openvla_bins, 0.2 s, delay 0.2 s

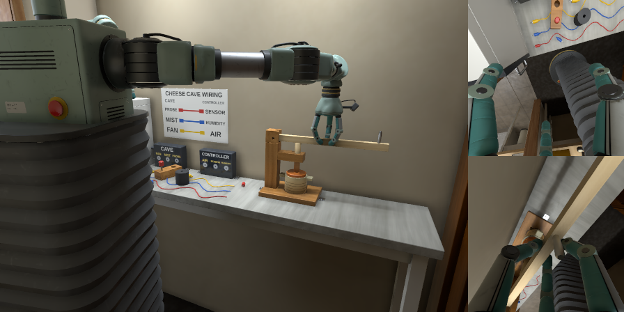R 326 -56 1006, 0 96 28, -43 26 -87, 22, tips 0 -15 149, 17 13 148, -17 12 147. L -468 -236 1107, 0 96 28, 98 5 -18, 142, tips 0 82 147, 71 -41 147, -71 -41 147. Base. Camera 1296, -1 -96 -28

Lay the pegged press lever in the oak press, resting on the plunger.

128 128 128 128 128 128 51 128 125 128 131 129 128 126 129 128 128 128 128 128 128 128 255 128 128 128 128 128 128 128 128 128 128 128 128
